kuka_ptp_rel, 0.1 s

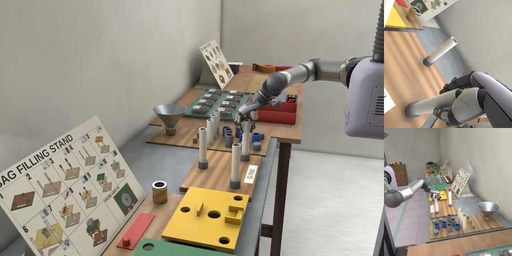R joints 70 63 102 134 -134 -74 63, 438 -106 132, 1 -1 -100, 98 18 1, 20, tips 11 21 104, 20 53 106, 6 54 105, -8 36 47. Torso joints 764. Base. Camera 262 1096 617, 28 -89 -37, -95 -30 -1

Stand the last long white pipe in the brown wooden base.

PTP_REL {A1 -0.49, A2 -0.02, A3 -0.01, A4 -0.02, A5 -0.50, A6 0.15, A7 0.10}
GRIP(4.4)
